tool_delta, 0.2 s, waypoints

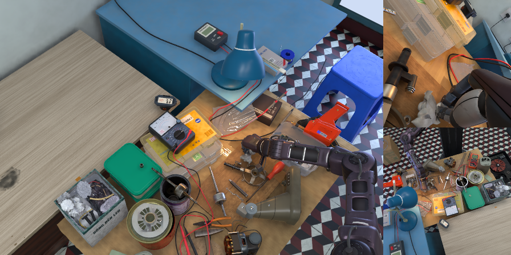R 258 1222 696, 6 99 14, -70 -5 71, 0, tips 11 38 103, 18 44 106, 3 45 105, -10 39 102, -23 40 92. Camera 1244, 3 84 55, 100 -4 0

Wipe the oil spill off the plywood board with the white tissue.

R500500500500500500501t503511495i499490496m501496498r500500500l500500500
